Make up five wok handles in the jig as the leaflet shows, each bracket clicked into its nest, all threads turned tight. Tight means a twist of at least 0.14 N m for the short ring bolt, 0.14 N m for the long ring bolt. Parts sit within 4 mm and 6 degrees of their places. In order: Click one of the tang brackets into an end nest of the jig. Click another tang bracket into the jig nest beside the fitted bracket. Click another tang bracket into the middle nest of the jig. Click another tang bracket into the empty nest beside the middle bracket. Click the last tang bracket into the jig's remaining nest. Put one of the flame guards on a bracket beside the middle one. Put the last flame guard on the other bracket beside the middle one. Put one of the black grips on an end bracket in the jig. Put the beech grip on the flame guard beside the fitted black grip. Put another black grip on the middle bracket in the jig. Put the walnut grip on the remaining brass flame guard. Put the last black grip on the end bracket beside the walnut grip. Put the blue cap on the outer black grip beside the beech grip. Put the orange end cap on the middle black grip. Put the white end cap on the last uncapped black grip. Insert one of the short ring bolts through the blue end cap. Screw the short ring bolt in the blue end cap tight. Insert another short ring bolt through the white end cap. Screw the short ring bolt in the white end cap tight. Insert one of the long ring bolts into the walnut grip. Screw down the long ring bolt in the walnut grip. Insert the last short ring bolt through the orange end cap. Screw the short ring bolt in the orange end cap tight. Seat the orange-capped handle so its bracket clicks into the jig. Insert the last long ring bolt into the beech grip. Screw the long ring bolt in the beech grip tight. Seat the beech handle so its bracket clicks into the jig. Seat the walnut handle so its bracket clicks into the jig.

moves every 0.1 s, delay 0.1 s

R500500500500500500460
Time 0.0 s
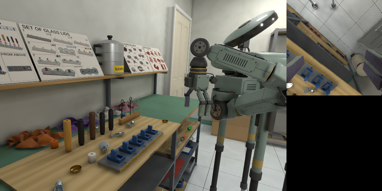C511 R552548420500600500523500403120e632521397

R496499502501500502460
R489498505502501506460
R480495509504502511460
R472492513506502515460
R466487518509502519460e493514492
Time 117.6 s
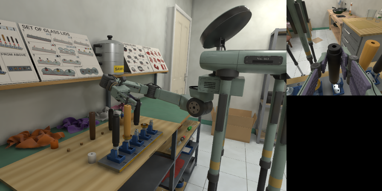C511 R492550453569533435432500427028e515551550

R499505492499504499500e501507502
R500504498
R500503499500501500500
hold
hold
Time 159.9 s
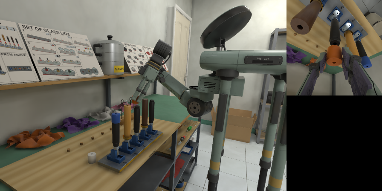C511 R493541448455589490523501403034e521516540

R501503500
R500502500
R500501500
hold
hold
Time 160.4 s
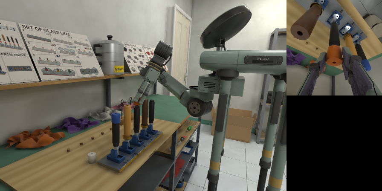C511 R494542449456589490523500403034e521517540

R499505502494500499500
R499511504489500498500
R498510506487500497500
R499506505488500497500
R501503499493500498500
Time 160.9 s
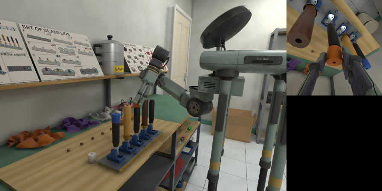C511 R494546450459588476523484404034e521526547

R501501495499500500500
R501501494505500504500
R501501495510500507500
R501500497513500501500
R501501498513500494500
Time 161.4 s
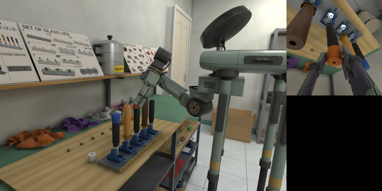C511 R494546448455587481524491403034e521524546

R500502500508500497500
R500502501502500503500
R500501502500500504500
hold
hold
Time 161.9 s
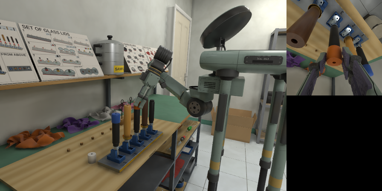C511 R495547448456589490523500403034e520518541

hold
R500505500
R500511500
R500511500
R500508500
R500504500
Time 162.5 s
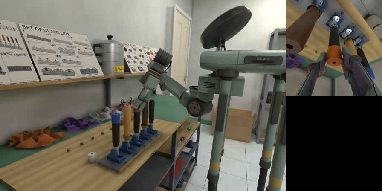C511 R494551448456589490523500403034e520519542

hold
hold
R500500500500500500521
hold
hold
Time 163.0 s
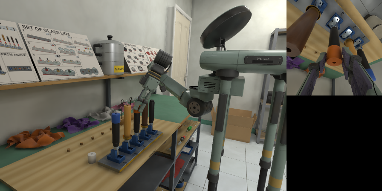C511 R494552448456589490523500403036e520520542

hold
hold
hold
R500493500
R500479500
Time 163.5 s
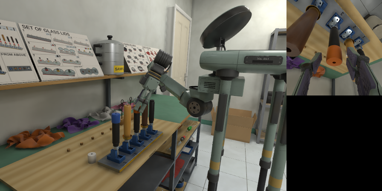C511 R494552448456589490523500403055e520520542

R491472501501500496500
R475476502502501489500
R460484502504503483500
R451492503505504479500
R447496503505504478500
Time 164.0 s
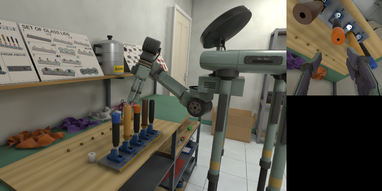C511 R484540449470595493521500402055e517516536

R445498502505505478500
R447504498504508478500
R451514491503512480500e481498444
R459525483502516485500e488495448
R472532476500521492500e488506464
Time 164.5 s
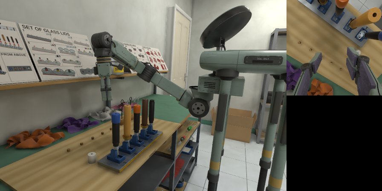C511 R456541449513599501508499400055e504516510

R483540470500525497500e488516480
R492545467500526500500e491516494
R498547466501526503500
R500547465501526504500
R500545467501524503500
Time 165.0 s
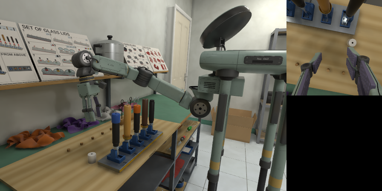C511 R447563433520598493464501407055e498523499

R501542469500523503500
R501536473500520503500
R501527480500515502500
R501517487500509501500
R501510493500505501500
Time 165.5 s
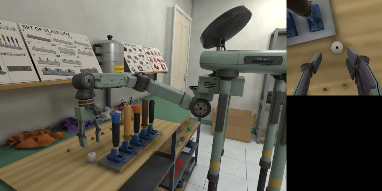C511 R447583418512599489431500427055e496529496

R500504497500503500500
R500502499
R500501499
hold
hold
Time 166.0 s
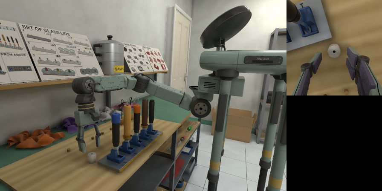C511 R447586416511599489428500431056e495530495

R502512498
R503524497
R503527498
R503522498
R502513499
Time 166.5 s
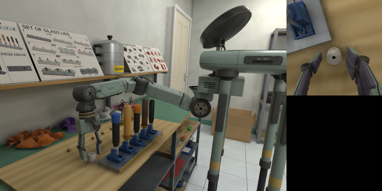C511 R448595415511599489428500431056e494533495

hold
hold
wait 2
R500500500500500500460
R500500500500500500460
R500500500500500500460
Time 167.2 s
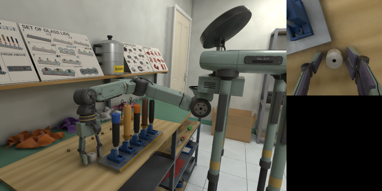C511 R449597415511599489428500431053e494535496

R500500500500500500460
R500500500500500500460
R500500500500500500465
hold
hold
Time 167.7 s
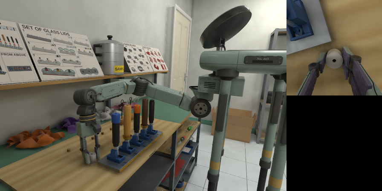C511 R449597415511599489428500431034e494535496

R500497500
R501485501500502500500
R504472505500506500500e507481506
R511465517500516500500e510478523
R518464529500526500500e511487542
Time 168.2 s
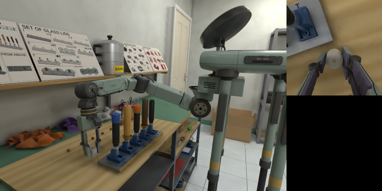C511 R450589416510599488423500437034e495531497

R521464536499532499500e512497551
R522464538499535498500e513503550
R522464537499535498500e516500544
R523463538500535499500e519498541
R523464538500535499500e523491537
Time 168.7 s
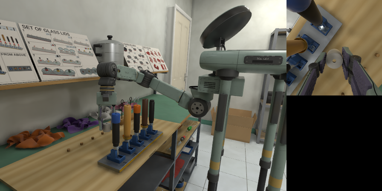C511 R462569436500598482400499494034e503527522

R522465538500535499500e523492533
R523464539500535499500e527487532
R523464539499535499500e531482529
R524464538499536499500e530486526
R526467538500536499500e531487523
